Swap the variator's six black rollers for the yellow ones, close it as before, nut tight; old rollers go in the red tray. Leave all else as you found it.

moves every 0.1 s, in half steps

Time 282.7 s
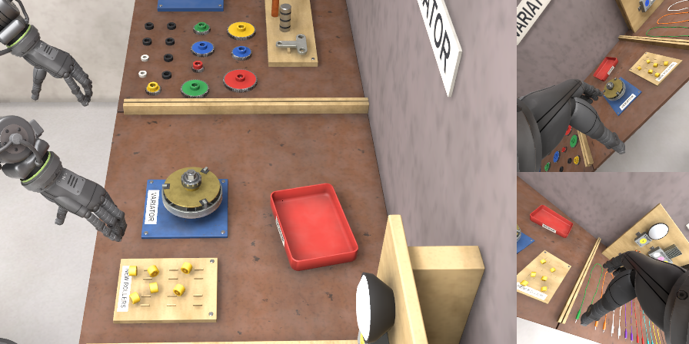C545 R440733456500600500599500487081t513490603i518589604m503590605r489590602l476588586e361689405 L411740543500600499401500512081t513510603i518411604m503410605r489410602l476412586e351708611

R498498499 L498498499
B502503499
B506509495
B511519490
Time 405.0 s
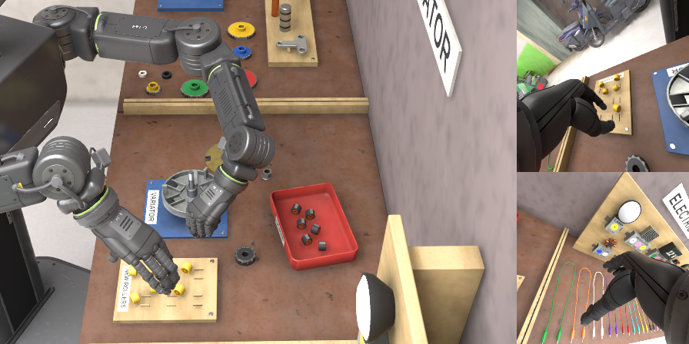C545 R464726429500600500592500461081t513490603i518589604m503590605r489590602l476588586e369702432 L479785497500600500584500554013t512479604i513443605m506464562r492466555l482467550e476734579

L386510416500544500500
L389520419500542500500e461518399
L397528426499538502500e456520401
L416536441497530501500
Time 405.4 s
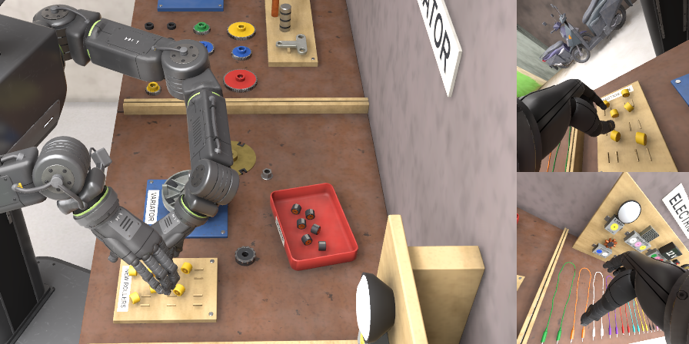C545 R464726429500600500592500461081t513490603i518589604m503590605r489590602l476588586e369701432 L461789484500600501594500533013t512479604i513443605m506464562r492466555l482467550e470736562

L440540460497522501500
L466534479
L484524491
L494514499
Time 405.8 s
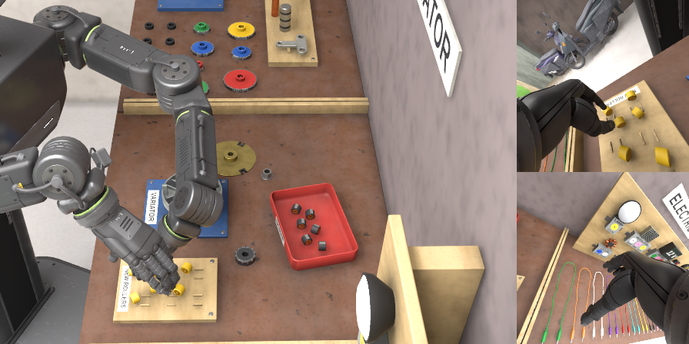C545 R464726429500600500592500461081t513490603i518589604m503590605r489590602l476588586e370702432 L456794480500600500596500526013t512479604i513443605m506464562r492466555l482467550e466740555

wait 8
L500498504
hold
hold
L498498504
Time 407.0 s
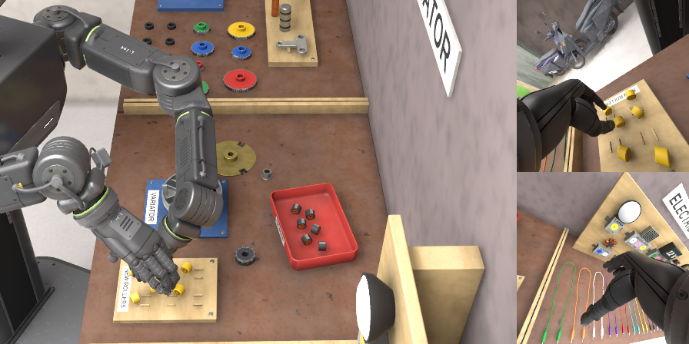C545 R464726429500600500592500461081t513490603i518589604m503590605r489590602l476588586e370702432 L456795480500600500596500526013t512479604i513443605m506464562r492466555l482467550e466741555

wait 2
L502512505
L506526506501500498500
L506540506
L504542505
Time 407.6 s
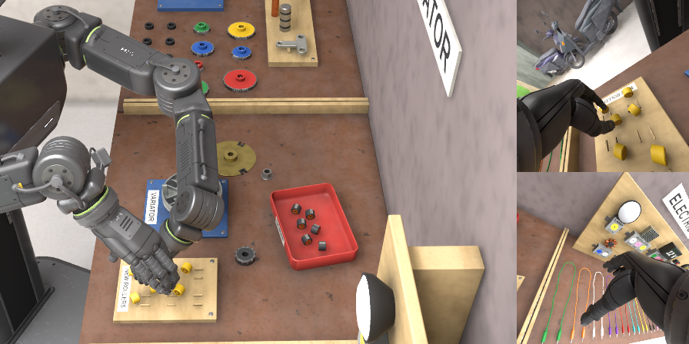C545 R464726429500600500592500461081t513490603i518589604m503590605r489590602l476588586e370702432 L456797480500600500596500526013t512479604i513443605m506464562r492466555l482467550e466743555

L500536504
L500524504
L498512504
hold
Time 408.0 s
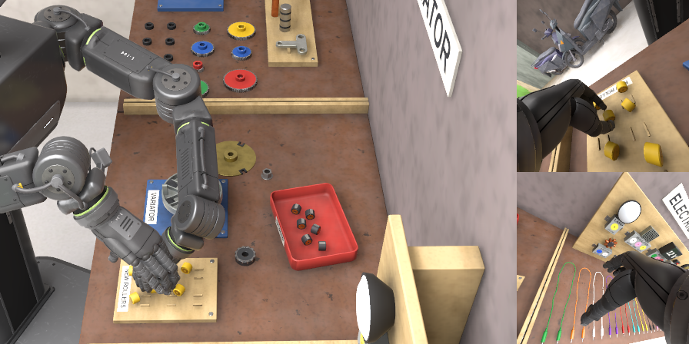C545 R464726429500600500592500461081t513490603i518589604m503590605r489590602l476588586e370702432 L457803480500600501596500526013t512479604i513443605m506464562r492466555l482467550e466746555

hold
hold
L499500502t500498500i500503500
Lt500495500i500505500
L500502504i500505500
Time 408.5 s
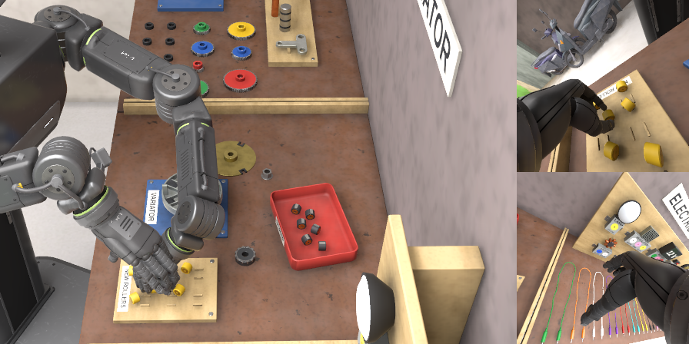C545 R464726429500600500592500461081t513490603i518589604m503590605r489590602l476588586e369702432 L457803480500600501596499526010t513477604i513445605m506464562r492466555l482467550e466746554

L500500504t500496500i500505500
Lt500496500i501505500
Lt500498500i500501500
Lt501496499i501505499
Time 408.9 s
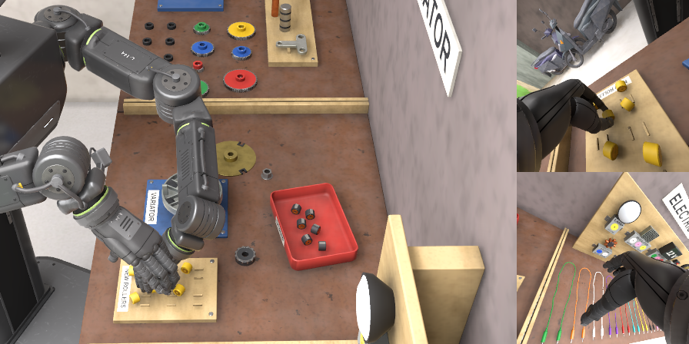C545 R464726429500600500592500461081t513490603i518589604m503590605r489590602l476588586e370702432 L457804480500600500596499526005t513474605i513449606m506464562r492466555l482467550e466746555

L499496502t501492498i501509497m500500498r500500498l500500498
L498482504t501489496i502512495m500500497e500486496
L501462507500498500500r500500497l501500498
L508436527500490500500t501487496i502512496m500500497l501500498
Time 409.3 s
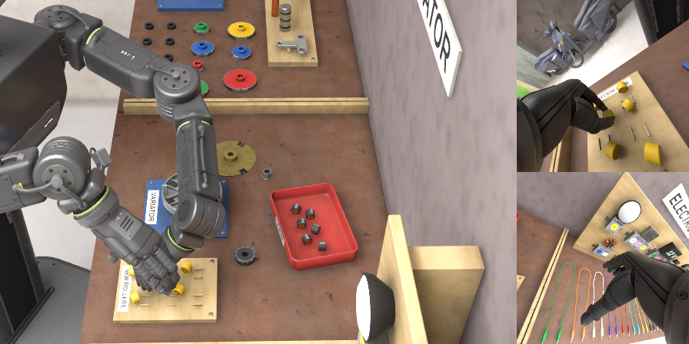C545 R464726429500600500592500461081t513490603i518589604m503590605r489590602l476588586e369702432 L457801480501600501596499527004t513473604i513450605m506464560r492466553l482467548e466744555

L519418549500480500500r500500498
L531414578500468500500m500500497r500500498l500500498e549442606
L540420599499458502500e549440631
L545434611499452502500m500500497r499500498l500500498
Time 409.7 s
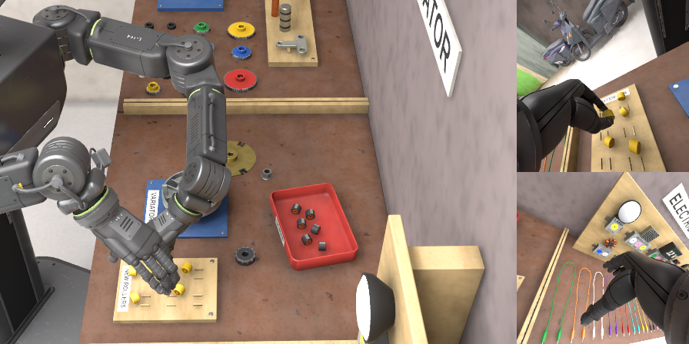C545 R464727429500600500592500461081t513490603i518589604m503590605r489590602l476588586e370702432 L461789490501600500591499541003t513473604i513450605m506464556r492466551l483467546e474735570

L547446614499450502500
L546460616500450500500m500500498r500500498l500499498
L546470616502450501500e505474642
L548482617502450501500e495478636
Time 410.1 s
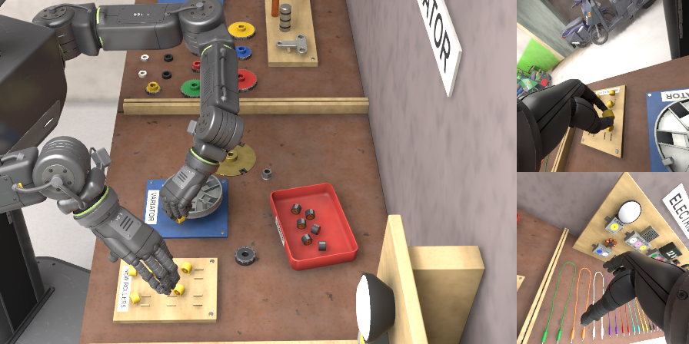C545 R464726429500600500592500461081t513490603i518589604m503590605r489590602l476588586e369702432 L469781509501600500576499565003t513473604i513450605m506463554r492466549l482466544e477729594

L549494615501450503500m500499499r500499499l500499499e486484631
L547516612499452502500e480498621
L542534602500456500500
L531548578500466500500
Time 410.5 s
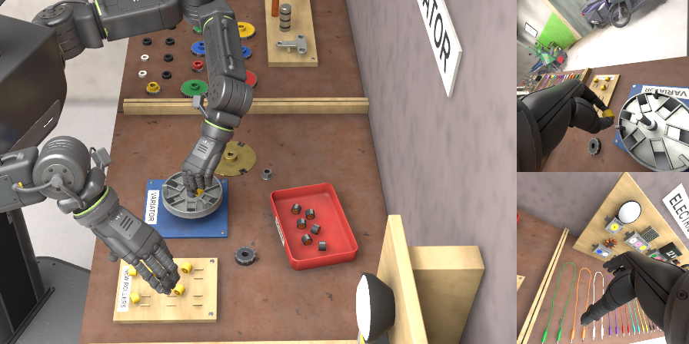C545 R464726429500600500592500461081t513490603i518589604m503590605r489590602l476588586e369702432 L477782527500600500556500583004t513473604i513450605m506462553r492465548l482465543e475728616

L520554552500478500500r499499499l500499500
L509546525
L503534511
hold
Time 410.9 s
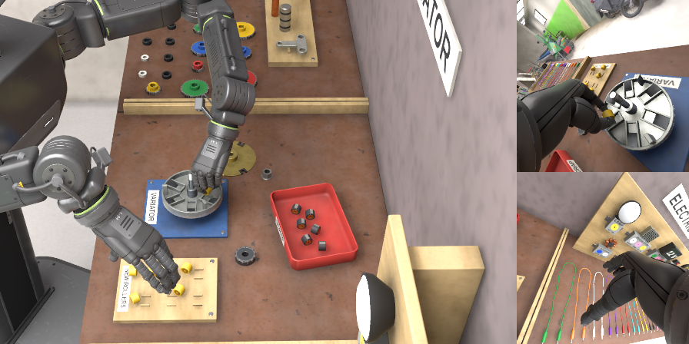C545 R464726429500600500592500461081t513490603i518589604m503590605r489590602l476588586e370702432 L480790533500600500548500588004t513473604i513450605m506462553r491464547l482465543e473731622

hold
hold
L497500501
hold
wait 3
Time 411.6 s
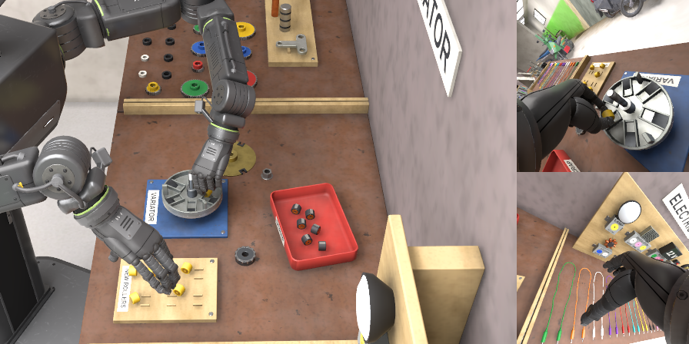C545 R464726429500600500592500461081t513490603i518589604m503590605r489590602l476588586e369702432 L480791533500600500548500588004t513473604i513450605m506462553r491464547l482465543e473732622

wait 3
L498500499
L498504499500498500500
L498506499500496500500
L498510499
L497510501
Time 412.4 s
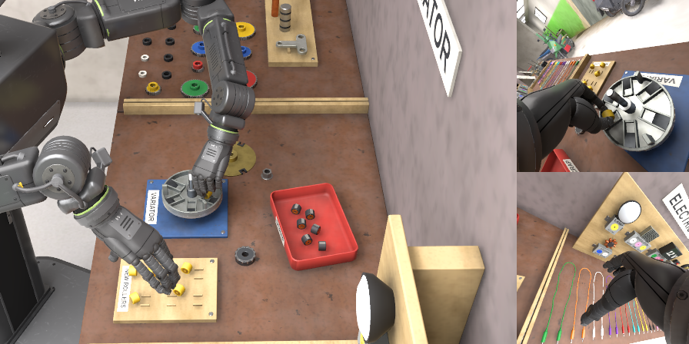C545 R464726429500600500592500461081t513490603i518589604m503590605r489590602l476588586e369702432 L480792533500600500546500589004t513473604i513450605m506462553r491464547l482465543e473732622

L497512501
L497510501
L499512502
hold
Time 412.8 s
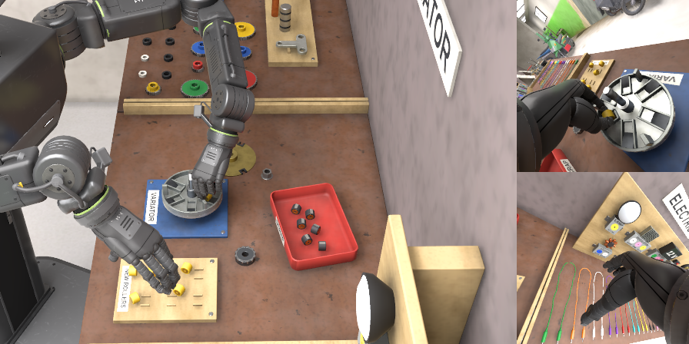C545 R464726429500600500592500461081t513490603i518589604m503590605r489590602l476588586e369702432 L480794533500600500546500589004t513473604i513450605m506462553r491464547l482465543e473733621

L499506502
hold
L497500501
hold
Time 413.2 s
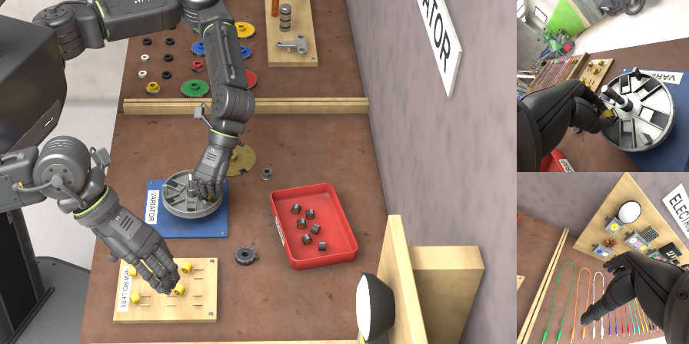C545 R464726429500600500592500461081t513490603i518589604m503590605r489590602l476588586e369702432 L480795533500600500546500589004t513473604i513450605m506462553r491464547l482465543e473734621

hold
Lt501494498i501506498
L499498502t500499500i500500501
Lt500501500i500499500
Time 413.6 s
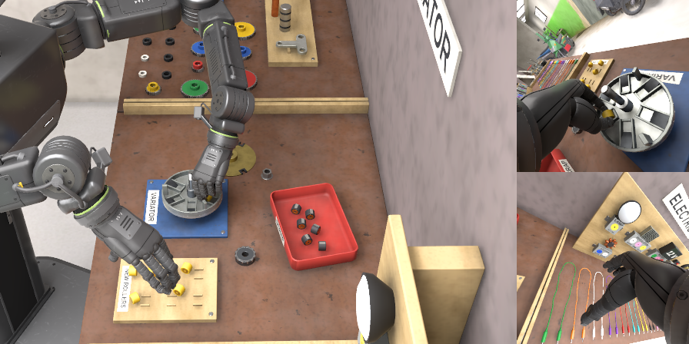C545 R464726429500600500592500461081t513490603i518589604m503590605r489590602l476588586e369702432 L480795533500600500546500589006t513474604i513449606m506462553r491464547l482465543e473734621

Lt500501500i500499500
Lt500502500i500498499
L497496501t500503500i499497500
L497480501t500504500i499495500m500500502r500500502l500501503
